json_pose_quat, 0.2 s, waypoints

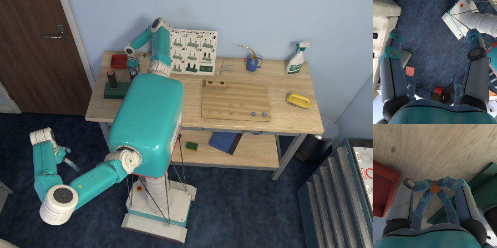R 321 -596 45, 0 1 -100, -1 100 1, 16, tips 0 -14 122, 15 0 122, 0 15 122, -15 0 122. L 292 307 393, 0 1 -100, 1 -100 -1, 126, tips 0 73 123, 73 0 123, 0 -73 123, -73 0 123. Base. Camera -322 746 1552, 11 -55 -83, -97 -23 3
{"right": {"position": [0.321, -0.596, 0.045], "rotation": [0.000, -0.004, 1.000, 0.003], "gripper": 0.016, "thumb": [0.000, -0.014, 0.122], "index": [0.015, 0.000, 0.122], "middle": [0.000, 0.015, 0.122], "ring": [-0.015, 0.000, 0.122]}, "left": {"position": [0.292, 0.307, 0.393], "rotation": [0.004, -1.000, -0.004, -0.002], "gripper": 0.126, "thumb": [0.000, 0.073, 0.123], "index": [0.073, 0.000, 0.123], "middle": [0.000, -0.073, 0.123], "ring": [-0.073, 0.000, 0.123]}, "base": [0.000, 0.000, 0.000]}

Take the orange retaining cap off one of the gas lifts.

{"right": {"position": [0.322, -0.596, 0.021], "rotation": [0.000, 0.001, 1.000, 0.000], "gripper": 0.002, "thumb": [0.000, -0.007, 0.118], "index": [0.001, 0.000, 0.115], "middle": [0.000, 0.002, 0.115], "ring": [-0.001, 0.000, 0.115]}, "left": {"position": [0.291, 0.308, 0.393], "rotation": [0.005, -1.000, -0.007, -0.001]}, "base": [0.000, 0.000, 0.001]}
